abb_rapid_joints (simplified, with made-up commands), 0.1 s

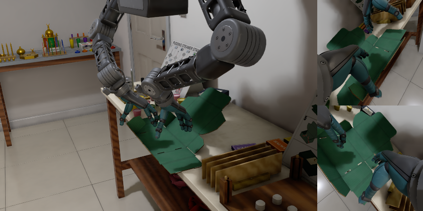R joints -11 59 -101 124 -53 -68 95, -29 -167 908, -13 -5 -99, 92 36 -14, 96, tips 15 -21 119, 21 114 119, 4 115 120, -13 116 117. L joints -30 32 -90 103 -68 -66 84, -91 9 889, -2 2 -100, -88 47 3, 96, tips 15 20 118, 21 -113 121, 4 -114 121, -13 -114 117. Torso joints 589. Base. Camera -488 -1182 1427, 35 87 -35, 92 -40 -5
T_ROB_R: MoveAbsJ [-11.1,58.8,-101.2,123.7,-53.4,-68.0,95.5], v10, fine, tool0;
T_ROB_R: g_MoveTo 96.0;
T_ROB_R: Set_thumb [14.6,-21.3,118.5];
T_ROB_R: Set_index [20.8,114.4,119.1];
T_ROB_R: Set_middle [4.3,115.0,120.2];
T_ROB_R: Set_ring [-12.6,115.7,116.7];
T_ROB_L: MoveAbsJ [-29.7,31.5,-89.7,103.4,-67.7,-66.5,83.8], v10, fine, tool0;
T_ROB_L: g_MoveTo 96.0;
T_ROB_L: Set_thumb [15.2,20.2,118.3];
T_ROB_L: Set_index [21.2,-112.6,121.3];
T_ROB_L: Set_middle [4.1,-113.8,121.1];
T_ROB_L: Set_ring [-12.7,-114.4,117.5];
Set_torso [589.2];
Set_base [0.0,0.0,0.0];

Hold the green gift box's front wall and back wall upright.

T_ROB_R: MoveAbsJ [-11.1,58.7,-101.2,123.7,-53.4,-68.1,95.3], v10, fine, tool0;
T_ROB_R: Set_thumb [21.6,-16.3,120.5];
T_ROB_R: Set_index [21.8,116.4,118.1];
T_ROB_R: Set_middle [4.4,115.1,120.1];
T_ROB_R: Set_ring [-12.5,115.2,117.3];
T_ROB_L: MoveAbsJ [-29.7,31.6,-89.7,103.4,-67.8,-66.4,83.8], v10, fine, tool0;
T_ROB_L: Set_index [21.6,-116.7,118.7];
T_ROB_L: Set_middle [4.2,-114.0,121.1];
T_ROB_L: Set_ring [-12.8,-114.6,117.4];
Set_base [0.1,-0.1,0.0];
